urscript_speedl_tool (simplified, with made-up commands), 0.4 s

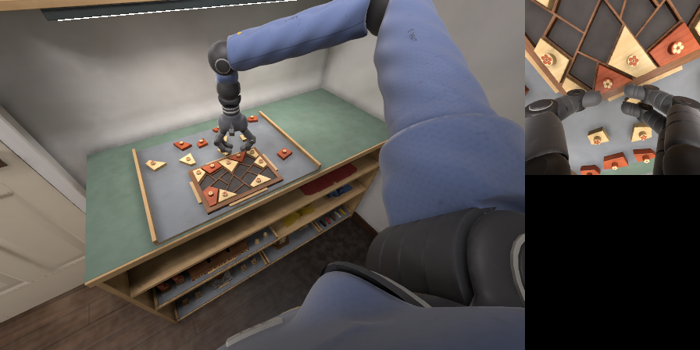R -111 548 664, 0 100 1, -100 0 0, 30, tips 0 -27 159, 15 26 160, -15 25 160. Base. Camera 1435, 0 73 69, 100 0 0

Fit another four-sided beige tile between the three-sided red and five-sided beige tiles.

speedl(in_tool([-0.203, 0.142, 0.002, 0.00, 0.00, 0.17]), a=5)
rq_move(205)
set_thumb([0.000, 0.000, 0.000])
set_index([0.000, 0.000, 0.000])
set_middle([0.000, 0.000, 0.000])
set_base([0.000, 0.000, 0.000])
